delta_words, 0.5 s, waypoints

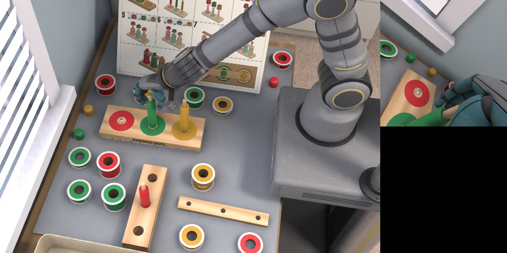R -81 952 717, 0 100 0, -87 1 49, 30, tips 12 18 104, 20 61 106, 5 61 105. Base. Camera 1848, 1 83 56, 100 -2 0

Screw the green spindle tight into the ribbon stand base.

R left 1 away 1 ccw 2 close 2t501502501i500497500m500497500
